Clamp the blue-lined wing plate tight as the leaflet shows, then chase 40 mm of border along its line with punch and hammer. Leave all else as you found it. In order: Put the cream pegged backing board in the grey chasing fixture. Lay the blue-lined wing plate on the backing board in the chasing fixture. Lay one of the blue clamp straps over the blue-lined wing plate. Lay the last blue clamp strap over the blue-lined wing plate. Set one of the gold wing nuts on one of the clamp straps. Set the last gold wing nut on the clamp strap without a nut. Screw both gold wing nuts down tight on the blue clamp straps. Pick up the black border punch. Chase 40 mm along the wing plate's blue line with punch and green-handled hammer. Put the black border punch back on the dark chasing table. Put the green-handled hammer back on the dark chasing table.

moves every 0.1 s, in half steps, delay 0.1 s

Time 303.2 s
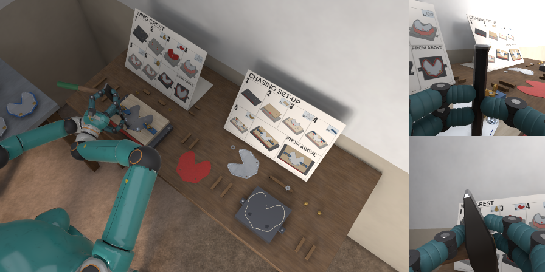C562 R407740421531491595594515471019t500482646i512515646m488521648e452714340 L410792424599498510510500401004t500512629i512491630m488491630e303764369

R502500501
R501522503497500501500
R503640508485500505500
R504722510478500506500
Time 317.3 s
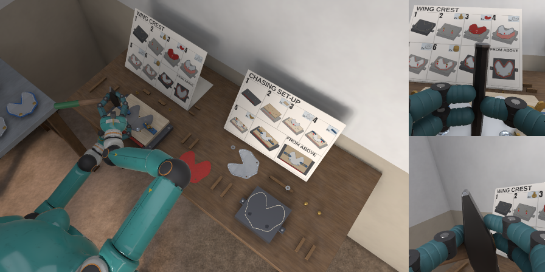C562 R410741419489493599597521512019t500482646i512514646m488521648e474711329 L412792421559498581581500441004t500512629i512491630m488491630e331806317

R502640512486500497500e481570527
R501722513477500497500e466614536
R500548500496500500500
R503372486508500501500
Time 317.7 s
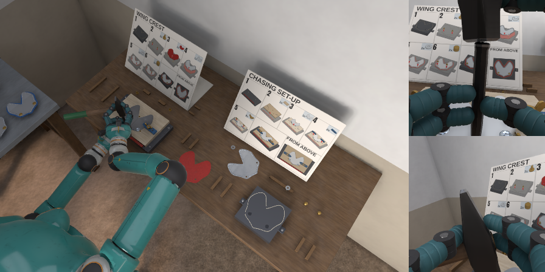C562 R409763422490499599597520510019t500481646i512514646m488521648e470723333 L412792422558498581581500442004t500512629i512491630m488491630e331806317

R501472498502500501500
R497646507484500498500e477578521
R499548502496500500500e493522508
R504372491509500504500e520420476
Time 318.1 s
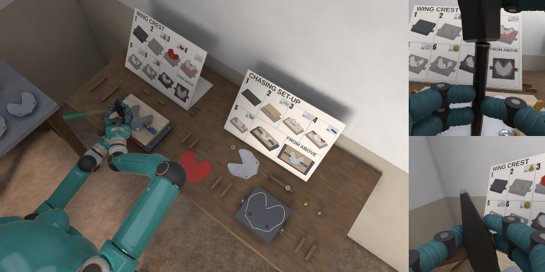C562 R409763422490499599598520510019t500482646i512514646m488521648e470723332 L412792421558498581581500442004t500512629i512491630m488491630e331806317

R503472499504500501500e506484496
R498646506484500498500e479580522
R500552500494500500500e497526507
R504372491510500502500e522422477
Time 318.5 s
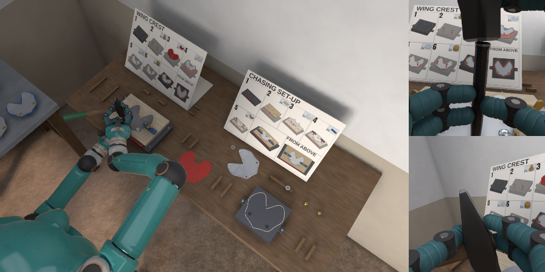C562 R409763422490500600597520510019t500481646i512514646m488521648e470723333 L412792421558498581581500442004t500512629i512491630m488491630e331806317

R501472498504500500500e504484495
R498646506484498498500e477578519
R499550502494498500500e498524506
R506372491509500504500e522424477
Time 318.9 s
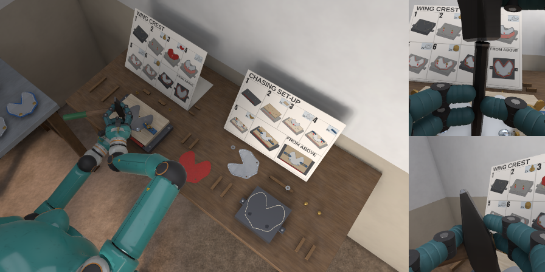C562 R409763421489499599597520510019t500482646i512514646m488521648e470722333 L412792421558498581581500442004t500512629i512491630m488491630e331806317

R503472499504500501500e504486495
R498646506484500498500e477578521
R499552502494500500500e494526509
R504348491512500503500e524410473
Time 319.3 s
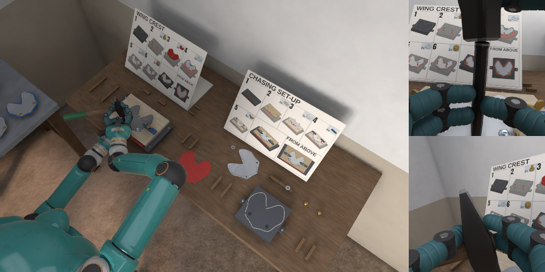C562 R409763422490499599597520510019t500482646i512514646m488521648e470722332 L412792421558498581581500442004t500512629i512491630m488491630e331806317

R502330490518500503500
R498424493
R500500500
hold
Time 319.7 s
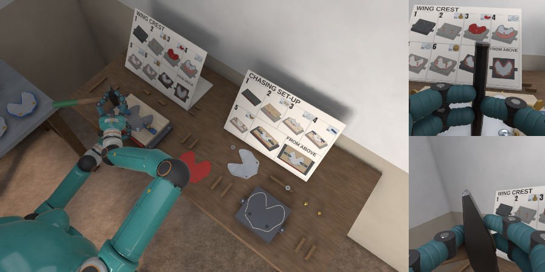C562 R410741419489493599597520512019t500482646i512514646m488521648e474709328 L412792421559498581581500441004t500512629i512491630m488491630e331806317

hold
R500498500
hold
R499498502
hold
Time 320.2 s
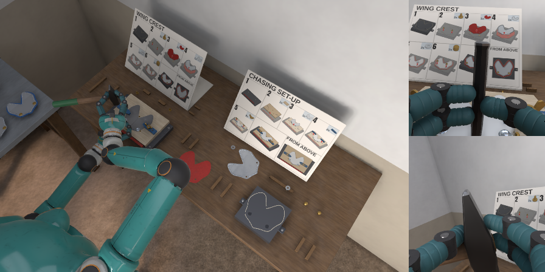C562 R410740419490493599597520512019t500482646i512514646m488521648e474709328 L412792421559498581581500441004t500512629i512491630m488491630e331806317

hold
hold
R502502501 L500502500
L500494500
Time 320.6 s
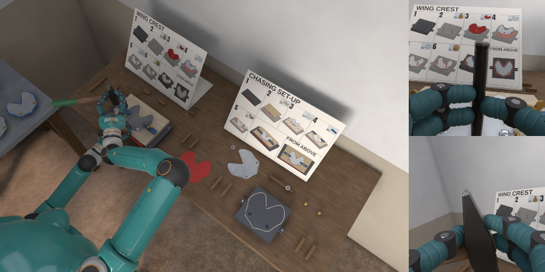C562 R410740419489493599597520512019t500482646i512514646m488521648e474709328 L412792421559498581581500441004t500512629i512491630m488491630e331806317

L500492500
L500494500
L500508500
L500520500
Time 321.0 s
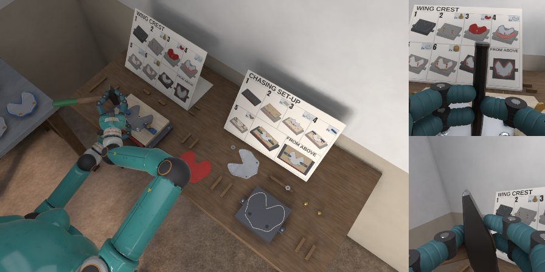C562 R410740419489493599597520512019t500482646i512514646m488521648e474709328 L412791421558499581581500442004t500512629i512491630m488491630e331806317

L501516498
hold
hold
hold
